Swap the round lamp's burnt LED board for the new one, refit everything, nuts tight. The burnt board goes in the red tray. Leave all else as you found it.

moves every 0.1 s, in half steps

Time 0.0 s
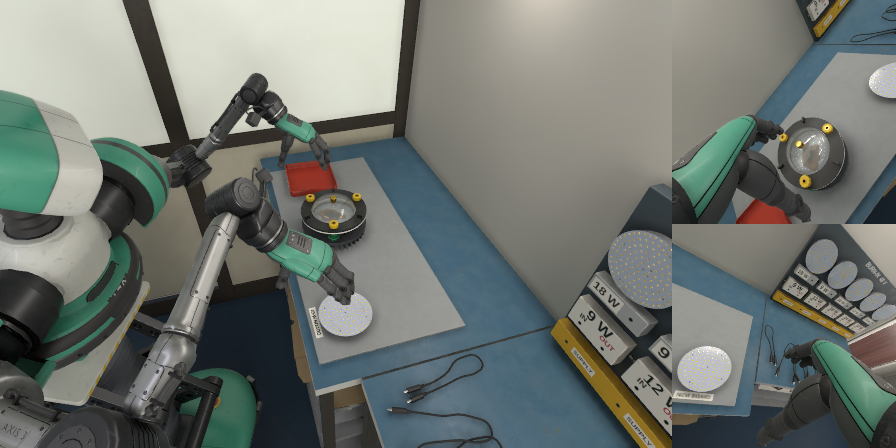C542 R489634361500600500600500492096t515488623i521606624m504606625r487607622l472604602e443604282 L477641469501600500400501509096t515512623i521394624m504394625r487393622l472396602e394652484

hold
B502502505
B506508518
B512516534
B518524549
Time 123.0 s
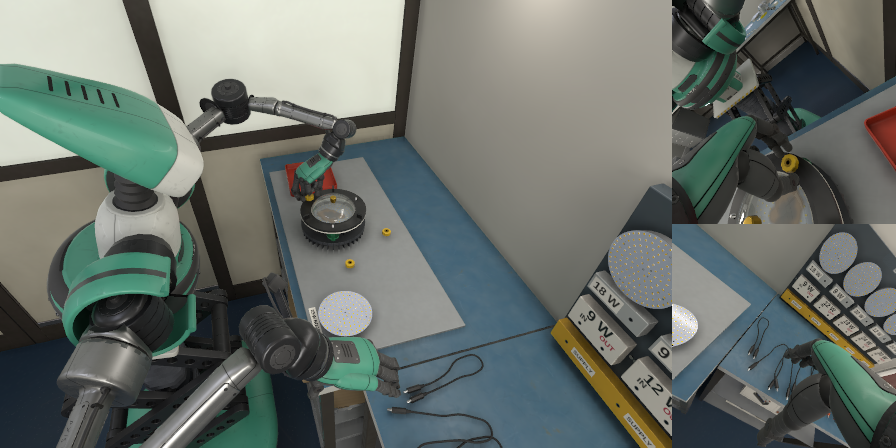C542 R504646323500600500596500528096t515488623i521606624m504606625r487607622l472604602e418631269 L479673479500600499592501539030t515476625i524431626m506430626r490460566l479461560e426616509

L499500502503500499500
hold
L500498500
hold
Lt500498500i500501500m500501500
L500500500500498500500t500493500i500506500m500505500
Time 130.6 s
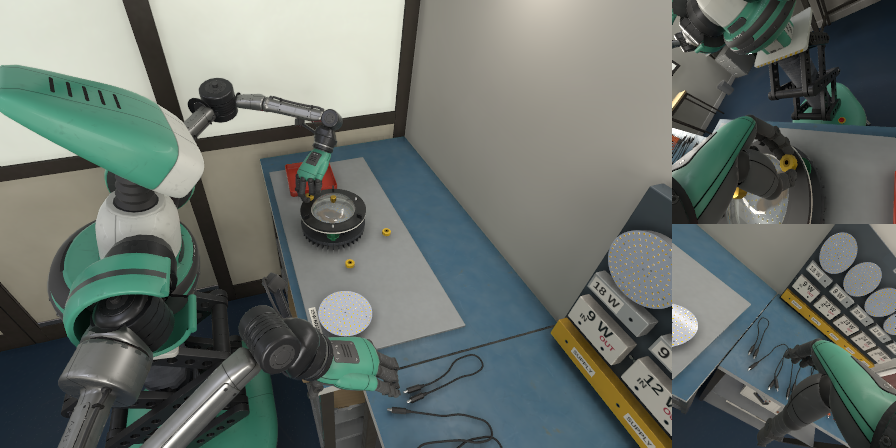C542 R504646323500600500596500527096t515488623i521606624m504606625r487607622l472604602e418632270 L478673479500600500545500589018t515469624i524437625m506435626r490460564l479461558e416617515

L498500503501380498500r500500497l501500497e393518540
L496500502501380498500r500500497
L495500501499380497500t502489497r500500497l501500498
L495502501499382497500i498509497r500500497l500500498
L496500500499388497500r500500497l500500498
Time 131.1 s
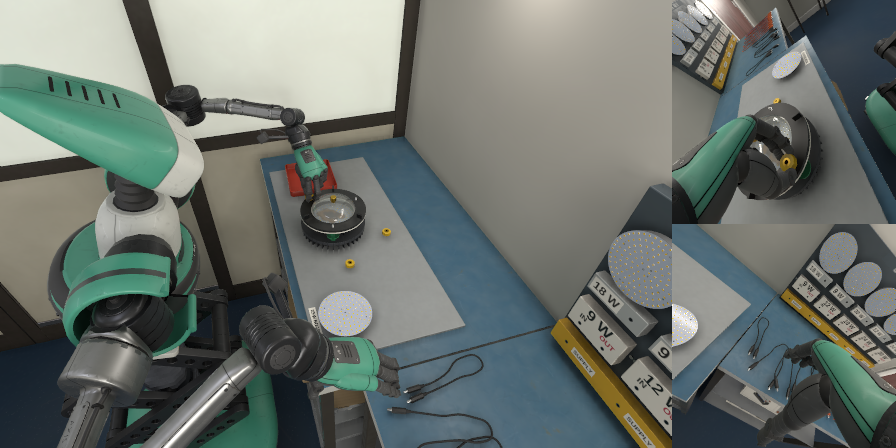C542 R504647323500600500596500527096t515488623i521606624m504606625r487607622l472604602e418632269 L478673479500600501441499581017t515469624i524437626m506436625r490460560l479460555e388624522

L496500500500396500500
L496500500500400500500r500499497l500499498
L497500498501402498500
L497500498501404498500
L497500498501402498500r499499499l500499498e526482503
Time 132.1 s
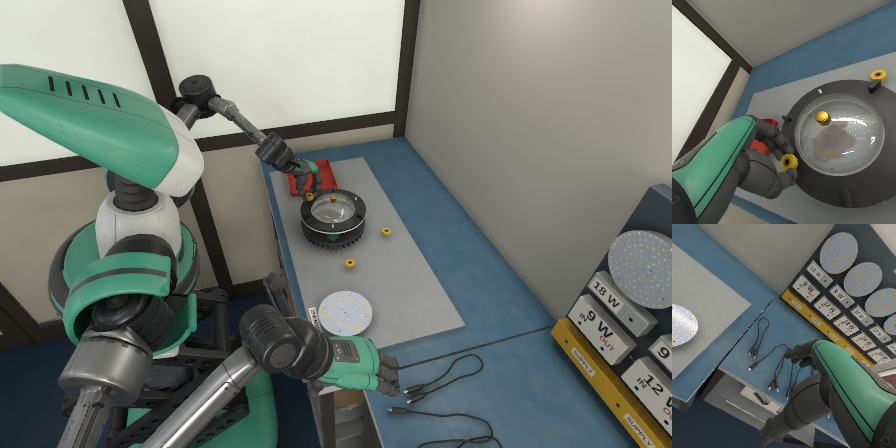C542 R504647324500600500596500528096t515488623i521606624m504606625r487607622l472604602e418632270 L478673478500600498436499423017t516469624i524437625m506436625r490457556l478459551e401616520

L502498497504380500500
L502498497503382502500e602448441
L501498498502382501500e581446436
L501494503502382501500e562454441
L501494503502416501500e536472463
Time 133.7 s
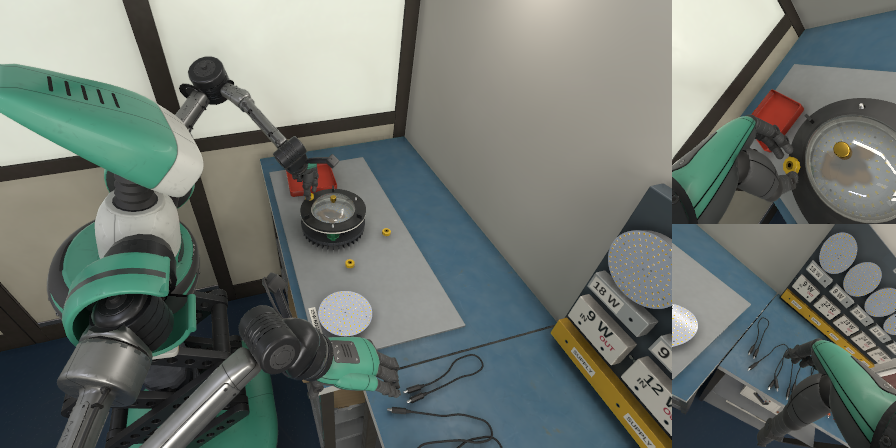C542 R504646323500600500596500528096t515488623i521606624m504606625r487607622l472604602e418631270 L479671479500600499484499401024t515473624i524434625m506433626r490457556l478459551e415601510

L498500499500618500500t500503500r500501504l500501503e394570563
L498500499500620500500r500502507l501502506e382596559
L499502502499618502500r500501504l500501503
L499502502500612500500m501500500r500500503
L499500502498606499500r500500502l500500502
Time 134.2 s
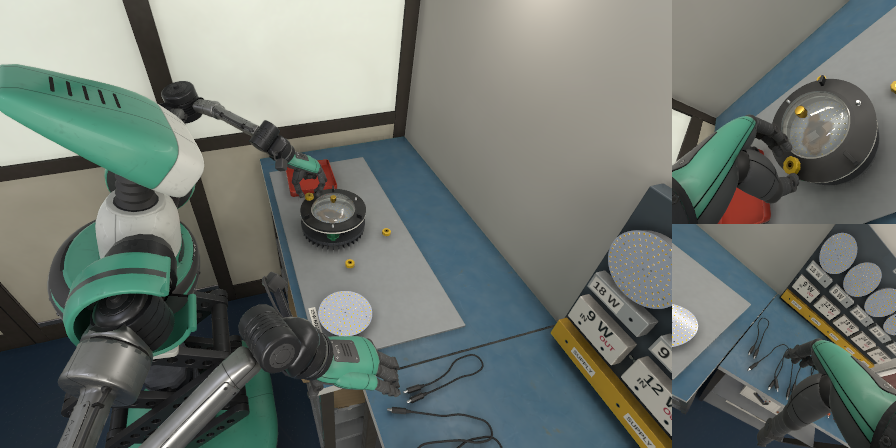C542 R504646324500600500596500527096t515488623i521606624m504606625r487607622l472604602e418632270 L479671478499600501402500478031t515476624i524430625m506430626r490459563l478460556e387621522

L499500502497600501500r500500502
L499502502497598501500r500500502
L499502502497596501500r500500502l501500501
L502500501497596501500l501500501
L502500501496598502500r500501501
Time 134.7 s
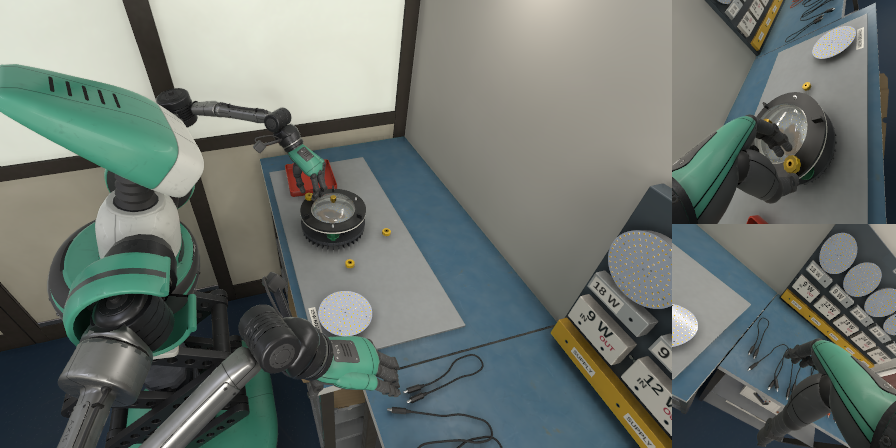C542 R504646324500600500596500528096t515488623i521606624m504606625r487607622l472604602e418632270 L479671479500600501417499556031t515476624i524430625m507430626r490459566l479461559e382627522

L500500500496602502500l500500501
L500500500497610501500
L500500500497618501500e597470489
L502500501499620502500
L502500501499620502500e608478470
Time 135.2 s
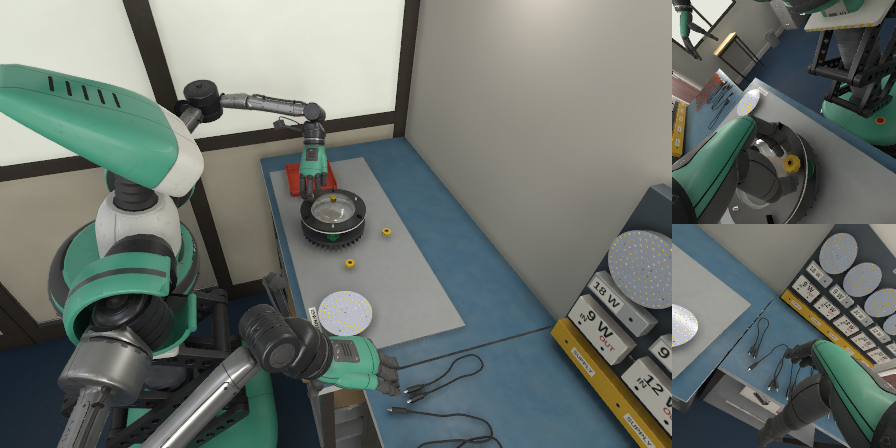C542 R504646324500600500596500528096t515488623i521606624m504606625r487607622l472604602e418632270 L479672479500600500517500599031t515476624i524430625m507430626r490460566l479461560e403620520

L500504500499620502500
L500506500502620501500e591482458
L500508500502620501500e580474454
L500504500502598501500
L500502500501550503500
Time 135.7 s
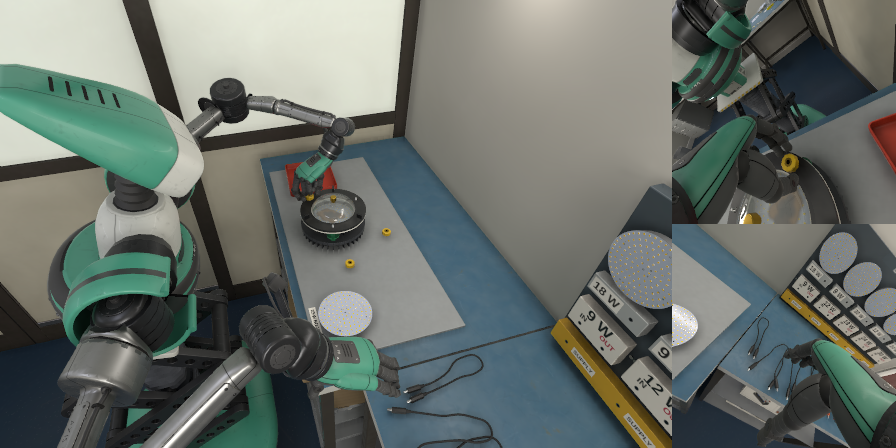C542 R504647323500600500596500528096t515488623i521606624m504606625r487607622l472604602e418632270 L479673478500600499592500540031t515476624i524430625m507430626r490460566l479461560e425615510

L499502502502514501500
hold
hold
hold
L500498500502498501500t500498500i500503500m500503500
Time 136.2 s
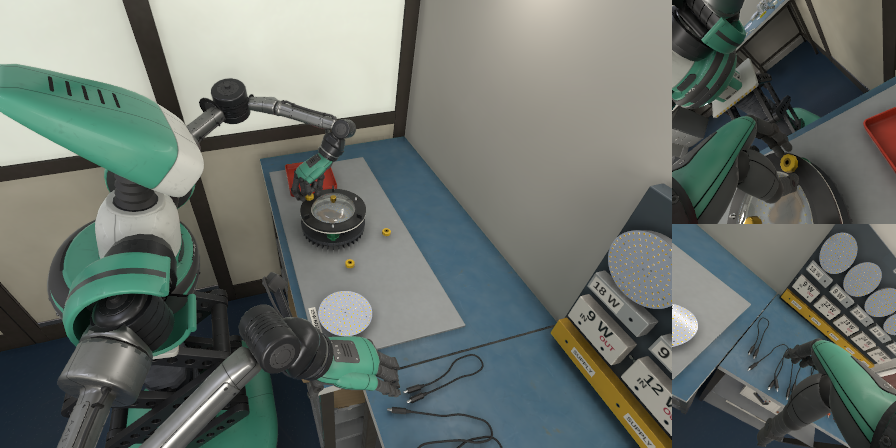C542 R504646324500600500596500528096t515488623i521606624m504606625r487607622l472604602e418632270 L479673479500600500592500539031t515476624i524430625m507430626r490460566l479461560e426616510

L497500501502496501500t500495500i500506500m500506500
L497500501500496500500
L499500502500488500500t500496500i500506500m500506500
L501500503500448500500t500501500i500506500m500506500
L501500503501406498500t501500500i499501500m500502499e444504532
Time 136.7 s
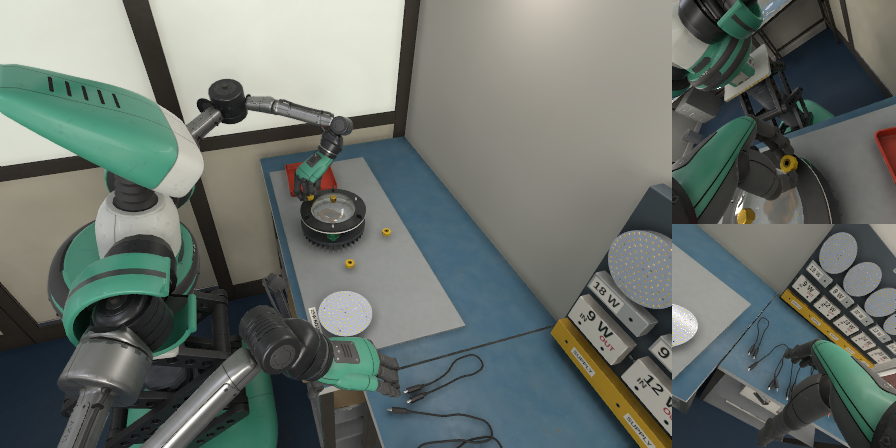C542 R504646323500600500596500528096t515488623i521606624m504606625r487607622l472604602e418632270 L478673479500600500584500554021t515472624i524437626m507436627r490460566l479461560e424616511

L500500504501386498500t501494499i499503499m499504498r500500499l500500499
L500500504499380497500t501488497i499505498m499506497r500500497l500500497
L498500503499380497500t501486496i499508497m499509496l501500497e393518540
L496500502499380497500r500500497
L497500501501380498500t500490497r500500497l501499498
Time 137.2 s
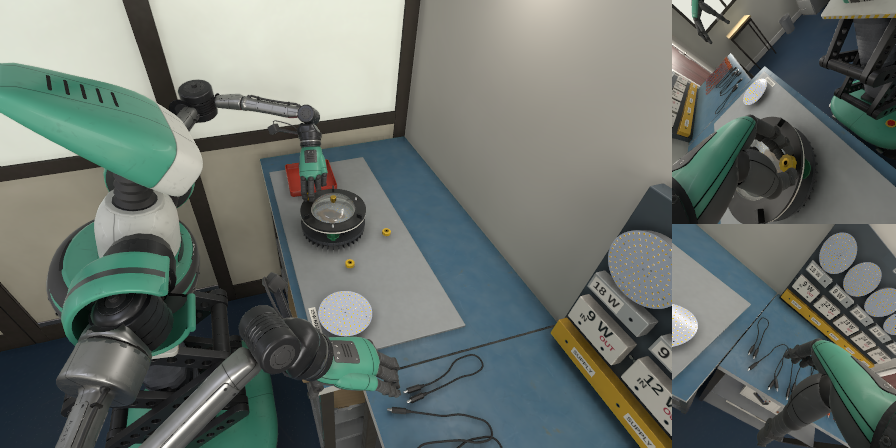C542 R504646323500600500596500527096t515488623i521606624m504606625r487607622l472604602e418631269 L478673479500600501491499600017t516468624i524437625m506435626r490460563l479460557e399620521

L497502501501382498500r500500497l500500498
L497500501499388497500r500500497l500500498
L497500501499396497500r500500497l500500498
L497500501501400498500
L498500499501402498500r500499498l500499498
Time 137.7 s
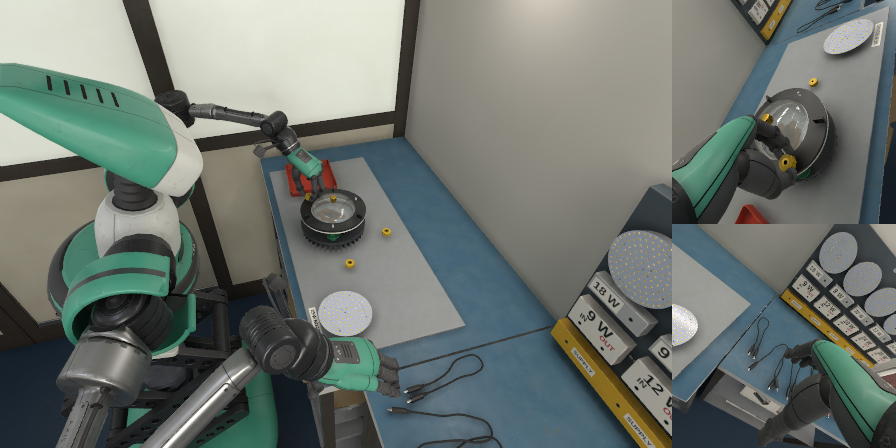C542 R504647323500600500596500527096t515488623i521606624m504606625r487607622l472604602e418631269 L478673478499600500407499538017t516468624i524437625m506435626r490460559l479460553e379628522

L498500499501404498500
L498498499501402498500
L498498499501400498500r500499499l500499499
Re500502500 L498498499503394499500e581450496
L499500497502386501500
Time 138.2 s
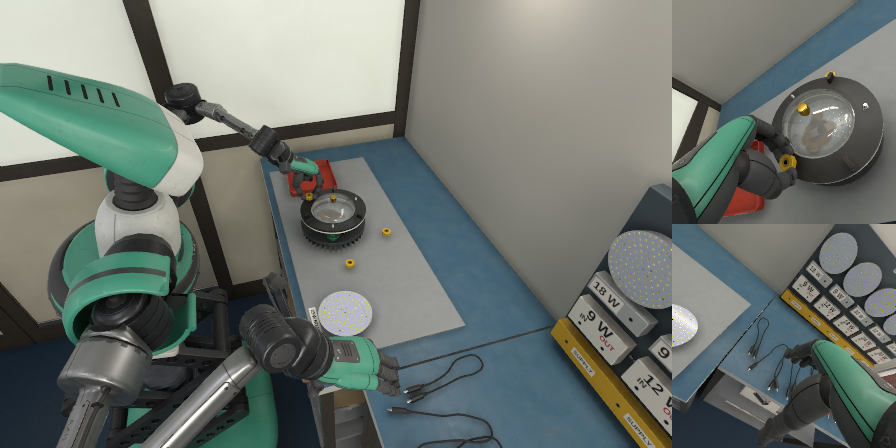C542 R504646324500600500596500527096t515488623i521606624m504606625r487607622l472604602e418631269 L478673478500600499415500448017t516468624i524437625m506435626r490459557l478458551e389623522

L501498498502382501500r499499499e627428470
L501498498503380499500e625432457
L500498500504380500500
L500498500503382502500e603462442
L500498500502382501500e580450438
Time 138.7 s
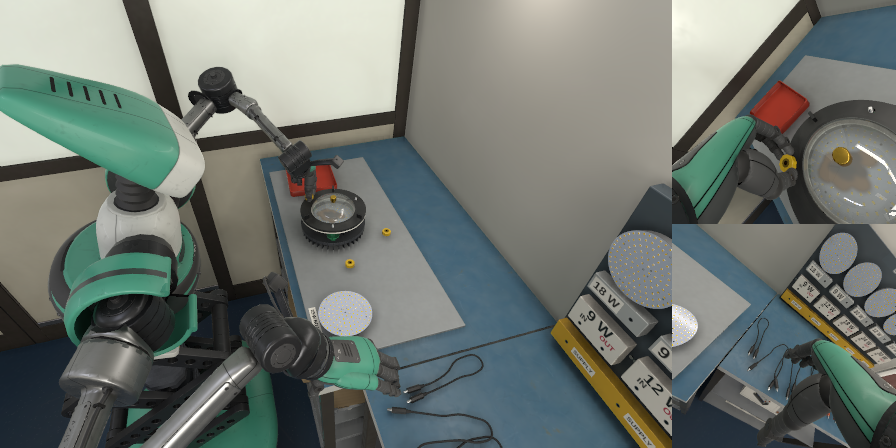C542 R505646324500600500596500528096t515488623i521606624m504606625r487607622l472604602e418632270 L479673478500600499497499400017t516469624i524438625m506435626r490458556l478458551e419608511

L498494503502384501500e557448443
L498494503502416501500e536466458
L498496499500464500500t498489497r500499499
L498498499
Lt498491498i499504499m500506498
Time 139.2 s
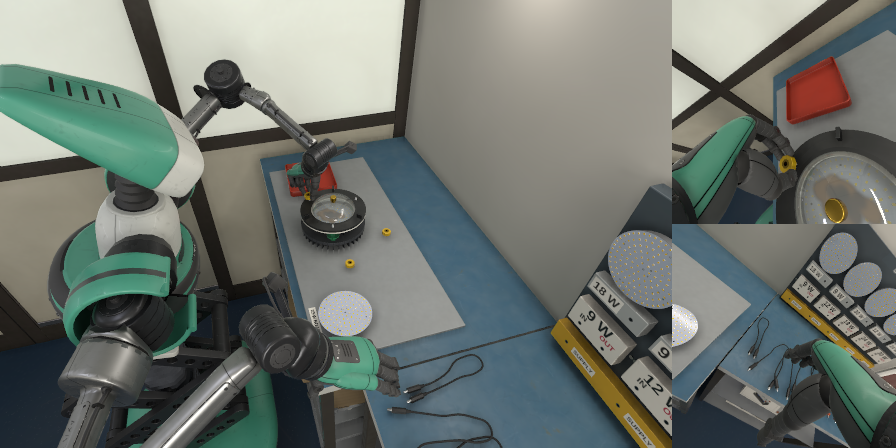C542 R504646324500600500596500528096t515488623i521606624m504606625r487607622l472604602e418632270 L479673478500600500554500416017t515470624i524439625m506436625r490457556l478458551e427601503

Lt499492498i499503499
L500498500t500492498m500505498
hold
hold
L499482502
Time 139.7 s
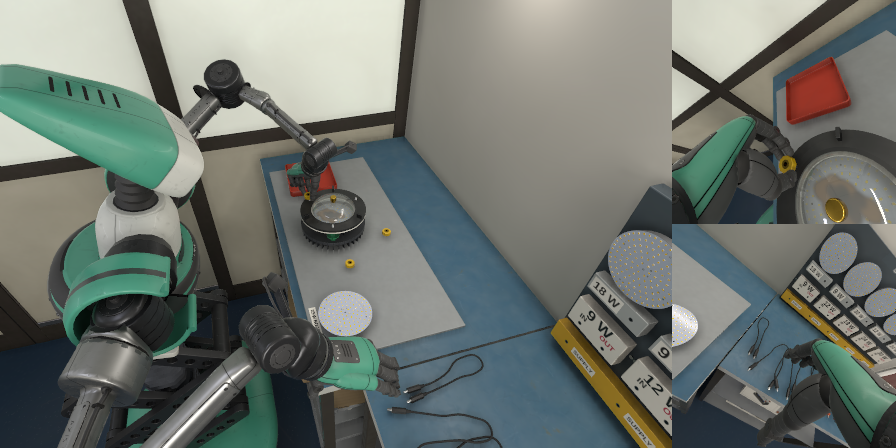C542 R504646323500600500596500527096t515488623i521606624m504606625r487607622l472604602e418632270 L479672478500600500554500416018t514470624i524439625m506436625r490457556l478458551e427601503

L499468502e492480493
L496466502500502500500e485472494
L494472506500510500500e484476495
L493480512500532500500e472484509
L492488518500556500500
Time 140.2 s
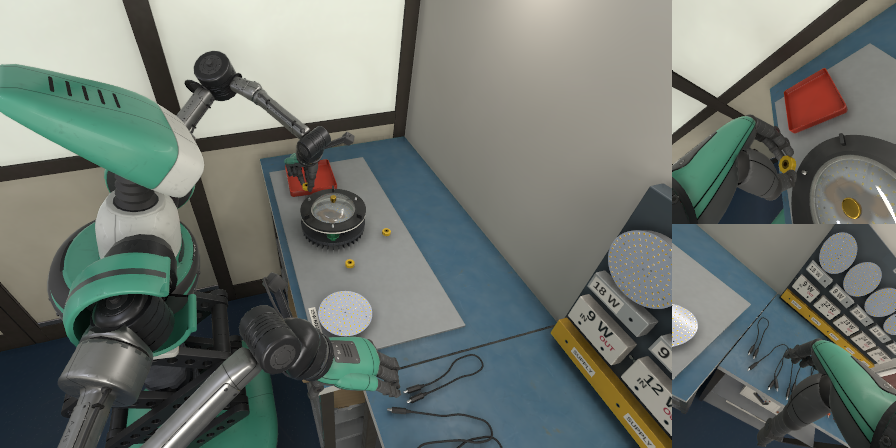C542 R504646323500600500596500528096t515488623i521606624m504606625r487607622l472604602e418632270 L478665480500600500539500408018t514470624i524439625m506436625r490457556l478458551e422596503

L487494522500578500500
L483498529500594500500t502490497m500506498
L479498532499600502500t502489497i499504499m500507498e396564567
L480500530499602502500t502488497e383600569
L482502531500602500500t501489497m500507497e373622555
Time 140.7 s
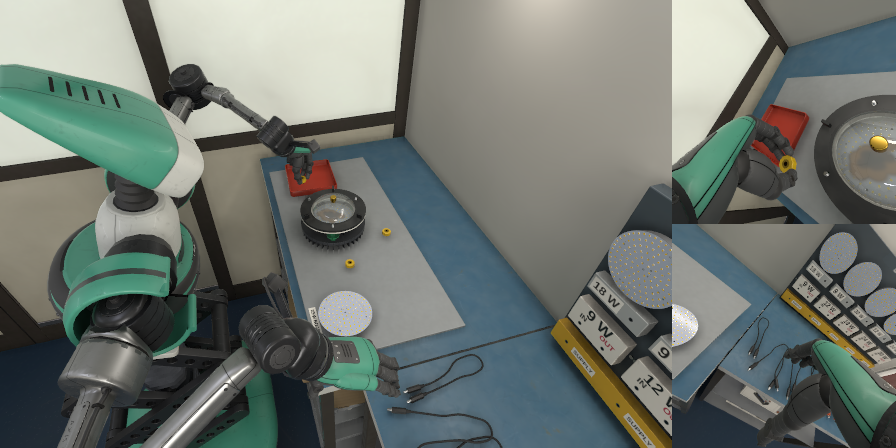C542 R504646324500600500596500528096t515488623i521606624m504606625r487607622l472604602e418632270 L473664488500600499453499412018t515470624i524438625m506436626r490457556l478458551e398609518

L481502533501600498500
L483506529500594500500
L487508522500586500500
L491510516500568500500
L493510512500544500500
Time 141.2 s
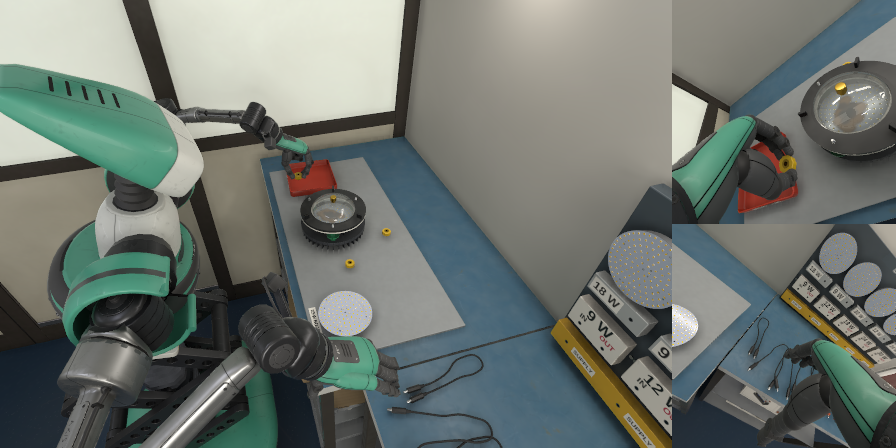C542 R504646324500600500596500527096t515488623i521606624m504606625r487607622l472604602e418632270 L470666494500600500407500464018t515470624i524438625m506436625r490457556l478458551e370633521

L495514509500522500500
L496518507t500491497i499504499m500506498
L497522505t500493498i499503499m500505498
L496522502500500500500
L496522502
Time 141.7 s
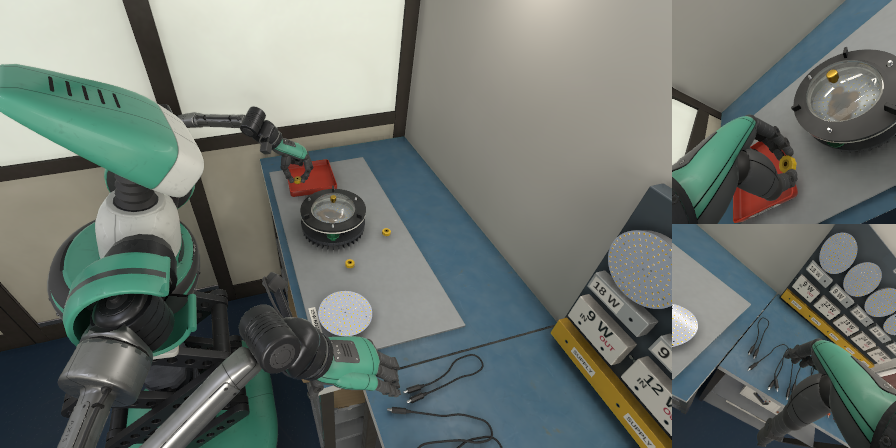C542 R504646324500600500596500528096t515488623i521606624m504606625r487607622l472604602e418632270 L469672496500600500403500474018t515470624i523438625m506436625r490457556l478458551e366637519

L499522502
L500522500
L500522500
L498522499
L498522499
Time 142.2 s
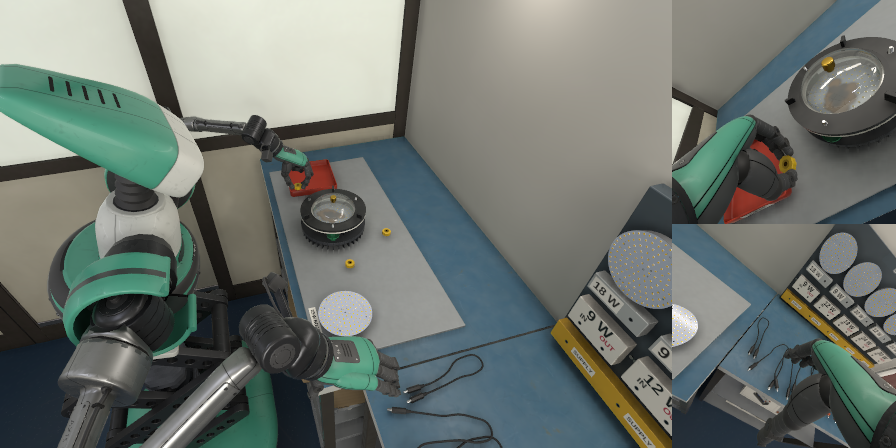C542 R504646324500600500596500528096t515488623i521606624m504606625r487607622l472604602e418632270 L468678496500600500403500474018t515470624i523438625m506436625r490457556l478458551e365638519

L500522500
L500522500
L500522500
L500522500
L500522500
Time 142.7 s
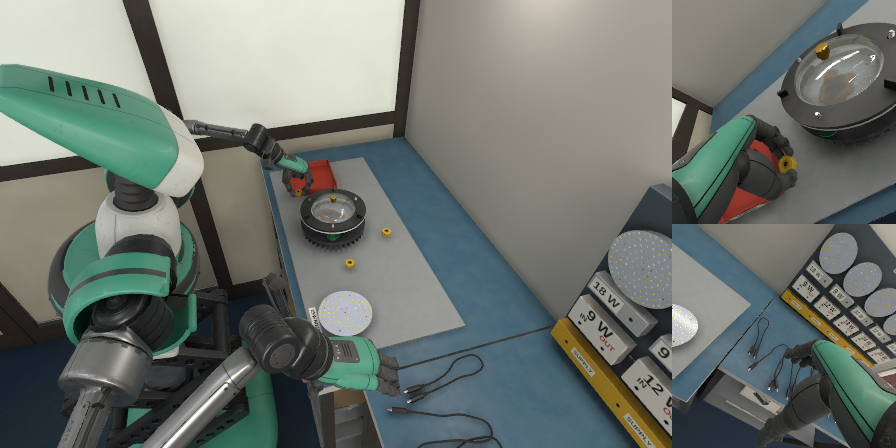C542 R504646324500600500596500528096t515488623i521606624m504606625r487607622l472604602e418632270 L469683496500600500404500474018t515470624i523438625m506436625r490457556l478458551e365638519

L500522500
L500522500
L498522499
L498522499
L500520500
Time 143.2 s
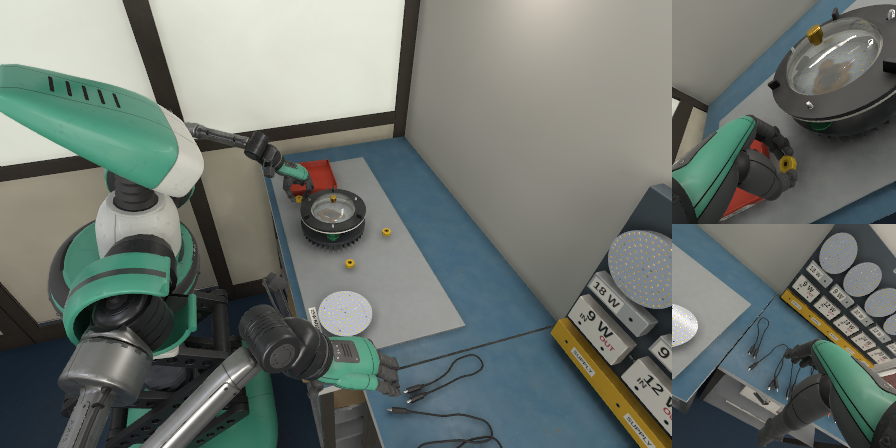C542 R504646324500600500596500528096t515488623i521606624m504606625r487607622l472604602e418632270 L469690496500600500404500474018t515470624i523438625m506436625r490457556l478458551e364638519

L500520500
L500520500e505490503
L500514500
hold
Lt499491498i500502500
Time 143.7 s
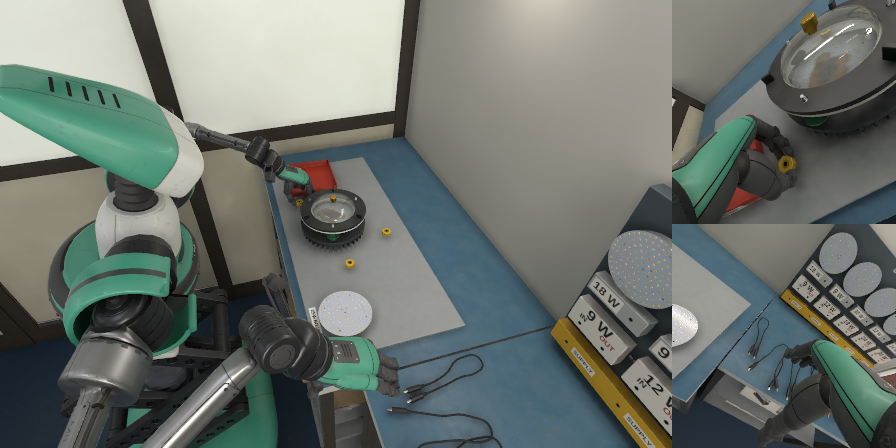C542 R504646323500600500596500527096t515488623i521606624m504606625r487607622l472604602e418632270 L469693496500600500404500474018t515470624i523438625m506436625r490457556l478458551e365637519

Lt499490497i500503499
Lt500492498m500504499
Lt500498500i500501500m500502500
Lt500501500i499499500m500499500
Lt500502500i499498500
Lt500502500i500498500m500498500
Lt500502500i500497500m500498500
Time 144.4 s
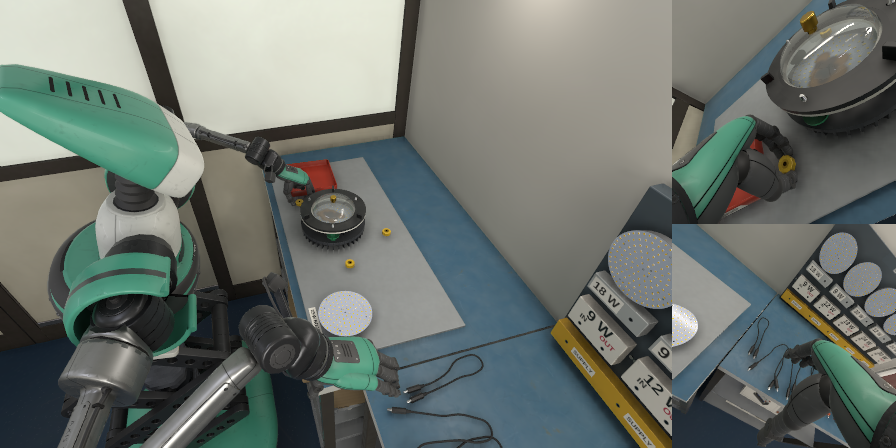C542 R504646323500600500596500528096t515488623i521606624m504606625r487607622l472604602e418632270 L469694496500600500404500474022t514472624i523436625m506434626r490457556l478458551e365637519

Lt501503500i500497500m500497500
Li500496500r500502502l500501501
Lr500502506l501502505
Lr500500505l500501503
L500494500i500499500r500500503l501502504
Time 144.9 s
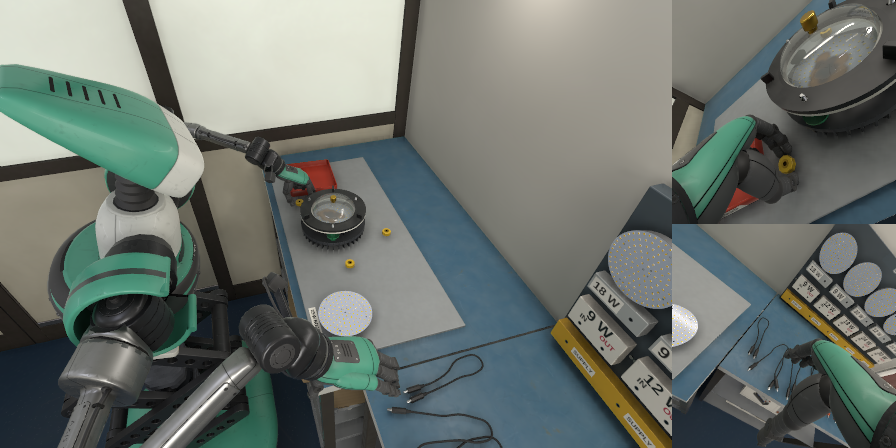C542 R504646324500600500596500528096t515488623i521606624m504606625r487607622l472604602e418632270 L469694496500600500404500474029t515475624i523432625m506431626r490459561l478460555e365637519

L500474500r500500502l501502503
L500452500r500500502
L500438500r500500502l500500502
L500432500r500500502
L500430500r500500502
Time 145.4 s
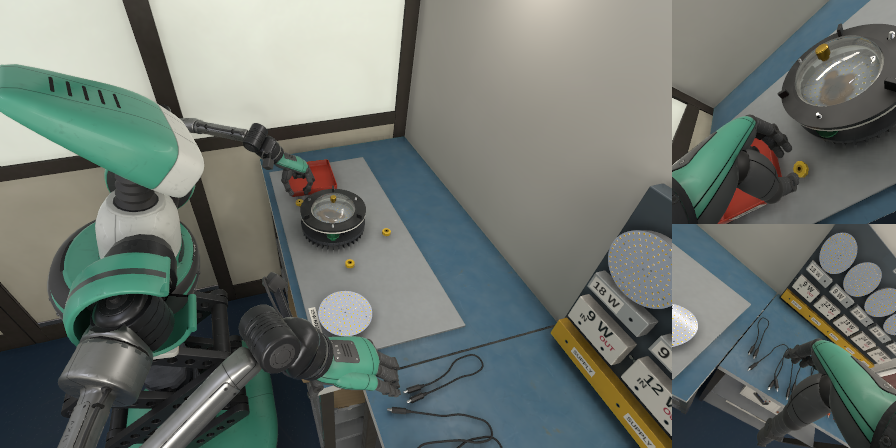C542 R504646323500600500596500528096t515488623i521606624m504606625r487607622l472604602e418632270 L469681496500600500404500474029t515475624i523431625m506431626r490459564l479462558e364636519

L500428500l500499501
L500428500r500501501
L504430498r500501501
L518442481
L538458462
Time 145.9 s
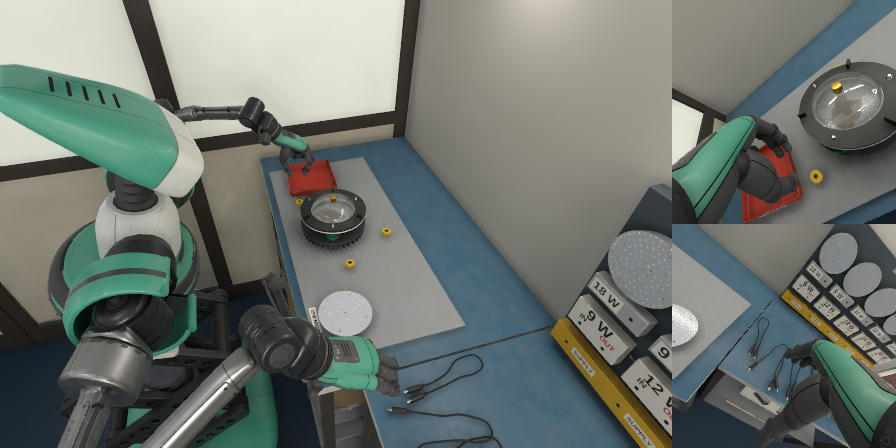C542 R504646324500600500596500528096t515488623i521606624m504606625r487607622l472604602e418632270 L470663494500600500404500474029t515475624i523431625m506431626r490460566l478461559e369633520

L562478441
L578492425e609434503
L583498417e617432494
L580496419e612438482
L564500433
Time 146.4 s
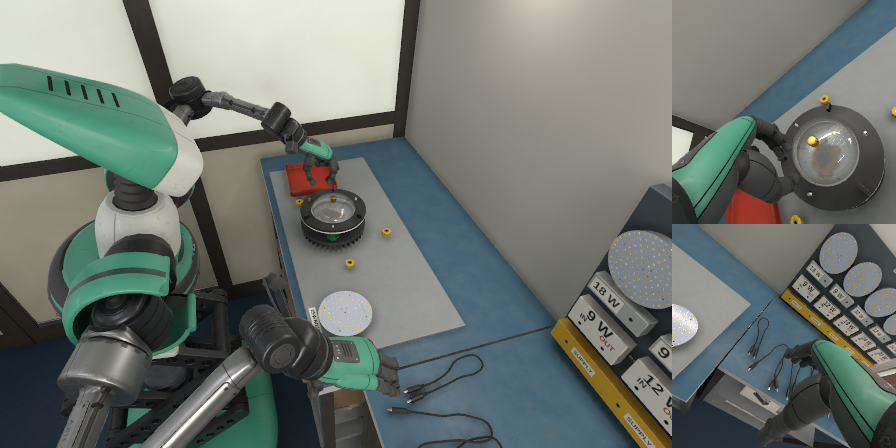C542 R504647324500600500596500527096t515488623i521606624m504606625r487607622l472604602e418632270 L488660477499600500403499474029t515475624i523431625m506431626r490460566l478461559e398616520

L549498452
L526500476
L507500492
hold
hold
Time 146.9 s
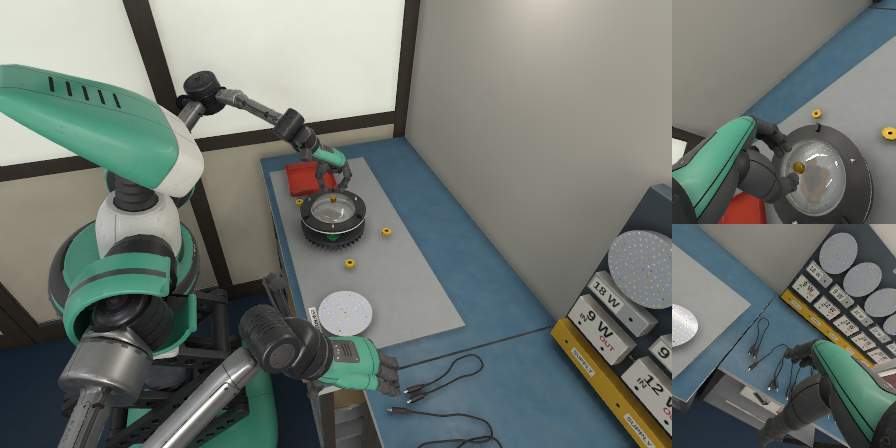C542 R504646324500600500596500528096t515488623i521606624m504606625r487607622l472604602e418632270 L496660469500600500403500474029t515475624i523431625m506431626r490460566l478461559e407613518

L497512501
L497524501
L497526501
L498524499
L498522499
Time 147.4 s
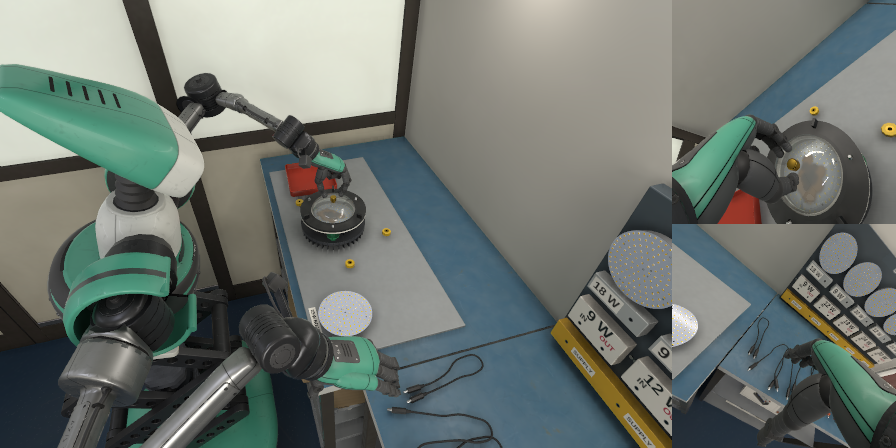C542 R504646324500600500596500528096t515488623i521606624m504606625r487607622l472604602e418632270 L496665469500600500403500474029t515475624i523431625m506431626r490460566l478461559e407615518

L498520499
L500512500
hold
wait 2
Lt500497500i500504500m500506499
hold
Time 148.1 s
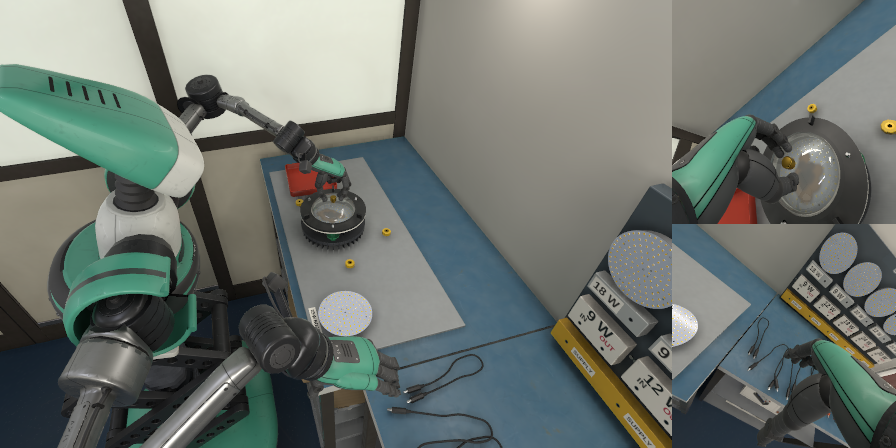C542 R504646323500600500596500528096t515488623i521606624m504606625r487607622l472604602e418632270 L496668469500600500403500474027t515475624i523432625m506432625r490460566l478461559e407616518

Lt500497500i500504500m500505500
Lt500497500i500504500m500504500
Li500504500m500504500
Lt499497500i500504500m500505500
Lt499497500i500504500m500505500
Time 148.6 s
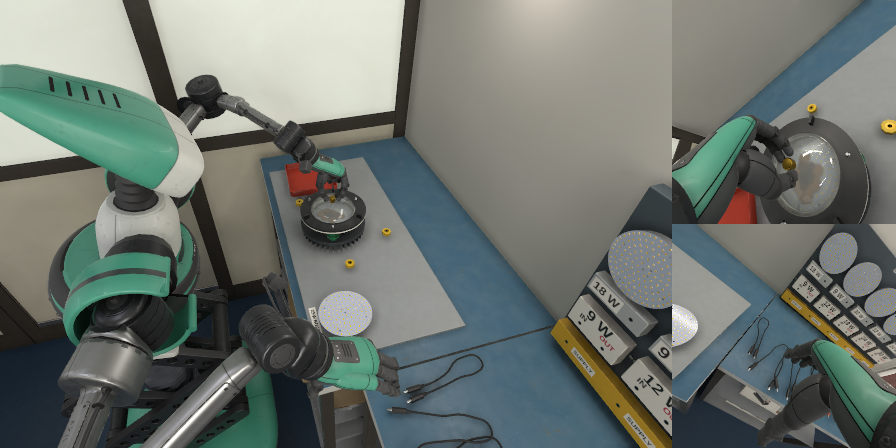C542 R504646323500600500596500528096t515488623i521606624m504606625r487607622l472604602e418632270 L496668469500600500403500474016t515470624i523439625m506440625r490460566l478461559e407616518

Lt500497500i500504500m500500501
Lt500497500i500505500m500499499
Lt500501500i500505500m500499499
Lt500498500i500501500m500503499
Lt501492498i499503499m500506499r500500499l501500499
Lt501489497i499504498m500507498r500500497l501500497
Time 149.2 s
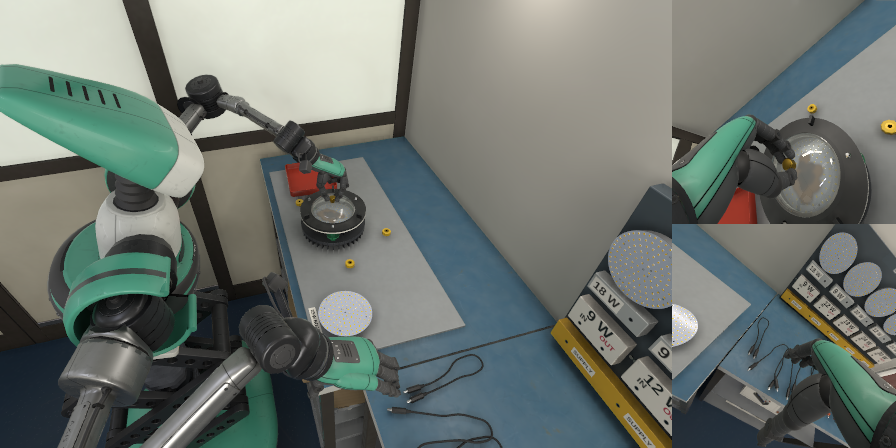C542 R504646323500600500596500527096t515488623i521606624m504606625r487607622l472604602e418632270 L496668469500600500403500474011t515468624i524443626m506441625r490460566l479461559e407616518

hold
L498498499t501489497i499505498m499507497r500500497l501500497
L498494499r500500497l500500498
L498488499l500500498
L500484500r500500497l500500498
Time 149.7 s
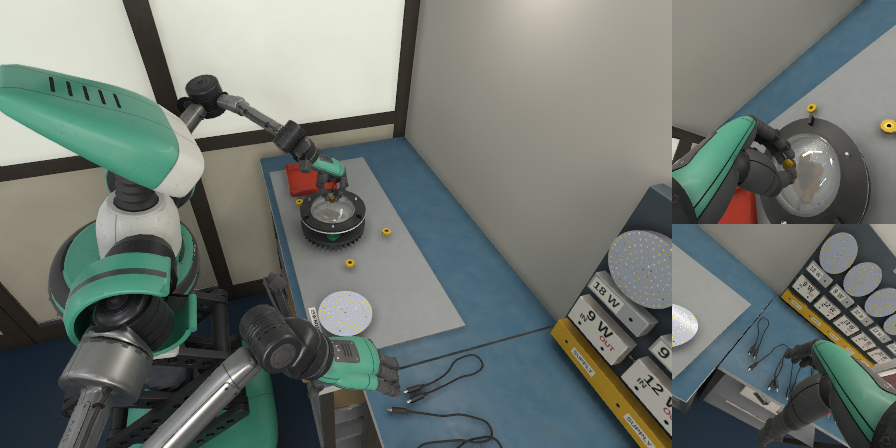C542 R504646324500600500596500528096t515488623i521606624m504606625r487607622l472604602e418632270 L496667468500600500403499474010t515467624i523443625m506442625r490460561l479460555e407616518

L500482500t501488496i499506498m500508497l500499498
L500484500t501486496i499507498r500499497l500499498
L500484500t501485495m500509496l500499498
L498484499
L498486499r500499499l500499499
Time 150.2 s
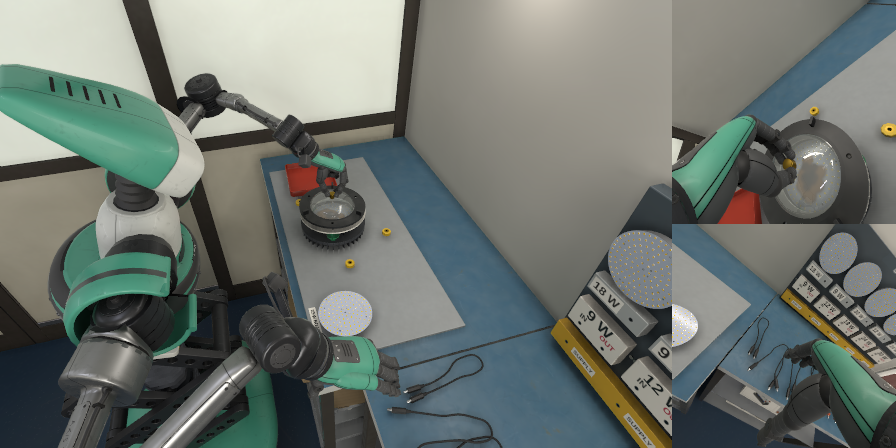C542 R504646324500600500596500528096t515488623i521606624m504606625r487607622l472604602e418632270 L496664469500600500403500474009t515467624i524444625m506442626r490459557l478459552e407615518

Ll500499499
hold
Lr499499499
hold
L503484506
L511464518e498486496
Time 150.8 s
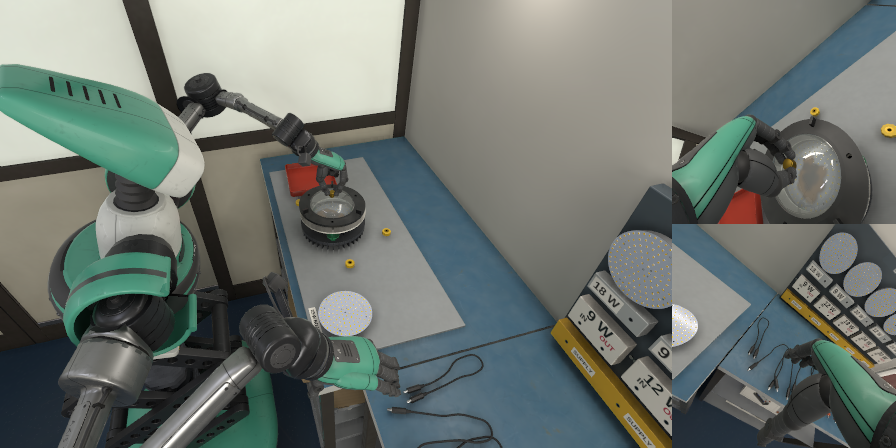C542 R504646324500600500596500528096t515488623i521606624m504606625r487607622l472604602e418632270 L496662469500600500403500474009t515467624i524444625m506442626r490458556l478458551e406615518

L530464543501500498500e497488498
L553480572e503500499
L566496594e506510501
L571502601501500498500m499510495r500499500e515508497
L570502599e522504494
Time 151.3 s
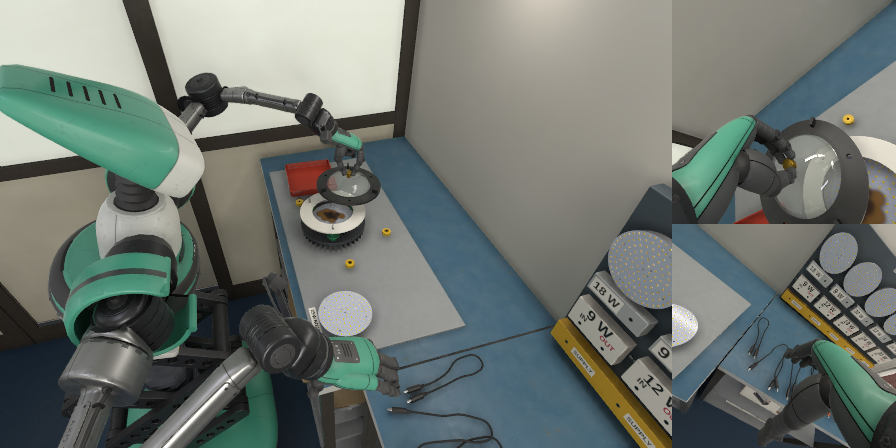C542 R504647324500600500596500527096t515488623i521606624m504606625r487607622l472604602e418632270 L510658489500600500403500474009t515467624i524444625m506442626r490458556l478458551e408614518

L568498598502500497500e528502491
L557504582
L540512558
L524518535500500496500
L513518517
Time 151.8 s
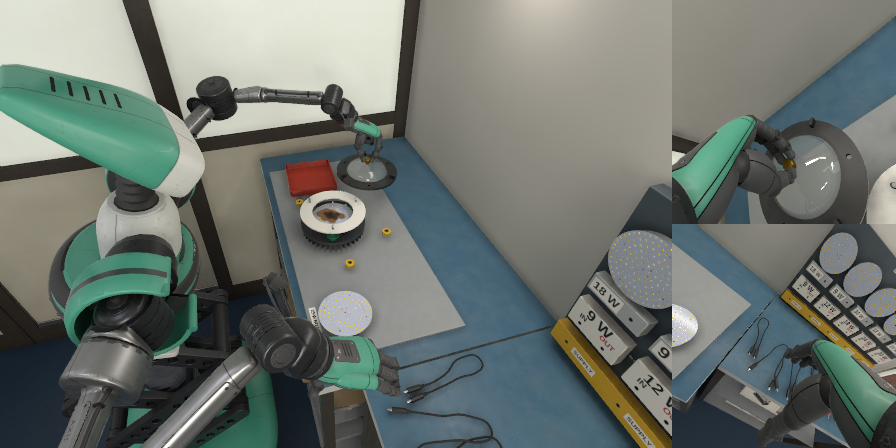C542 R505646324500600500596500528096t515488623i521606624m504606625r487607622l472604602e418632270 L523661508502600500403502474009t515467624i524444625m506442626r490457556l478458551e415616516

L507516508
L502516504
L501518503
L500520500
L500520500
